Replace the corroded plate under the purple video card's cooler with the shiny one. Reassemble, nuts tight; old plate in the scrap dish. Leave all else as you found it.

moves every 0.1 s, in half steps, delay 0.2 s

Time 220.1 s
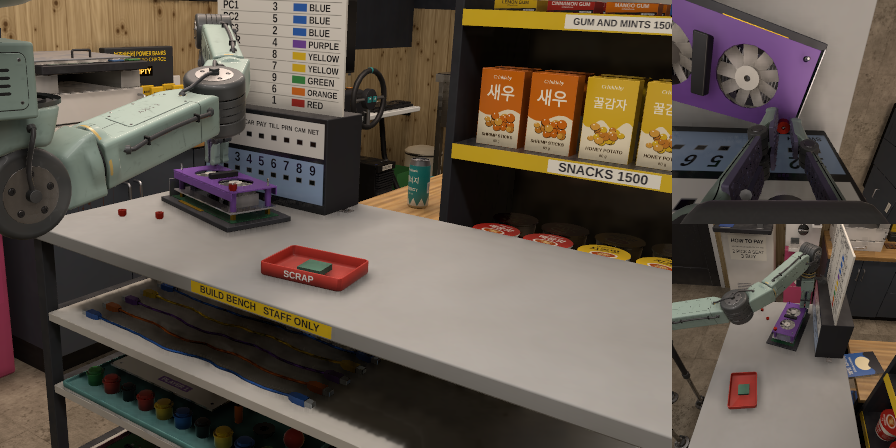C517 R441579624501600502432499573013e455540537

R501502501504622502500e504496496
R501502501504622504500
R501502501504622504500
R503502500504622504500e504498496
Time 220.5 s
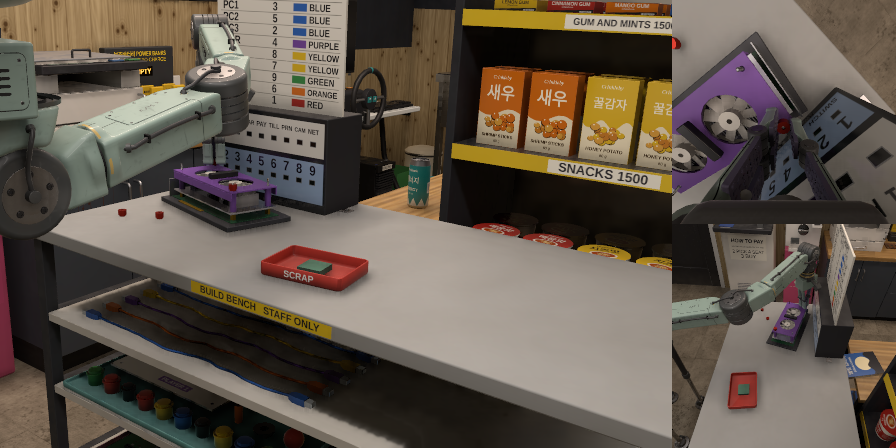C517 R441579624502600503515497599013e456539536

R503502500504622504500
R501502499503620503500e501496499
R500502500503622503500
R500502500504620504500e503496497
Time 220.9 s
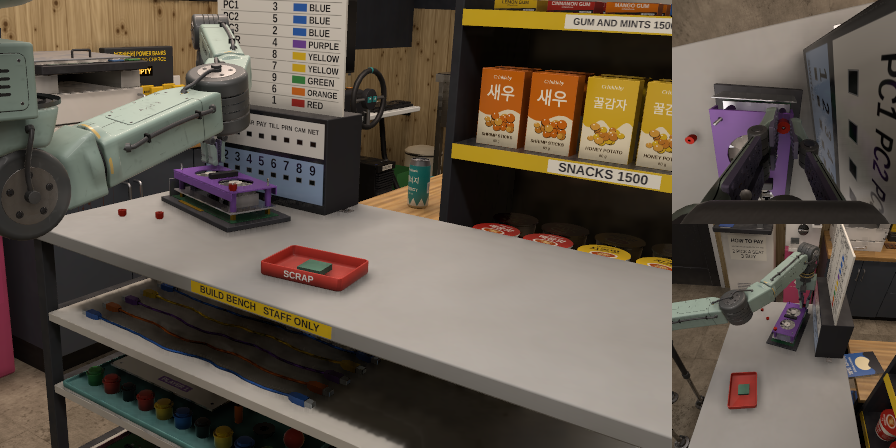C517 R441579624503600503587496549013e456539536

R500502500504620504500
R500502500503622506500e502494496
R500502500503624506500
R500502500504624504500
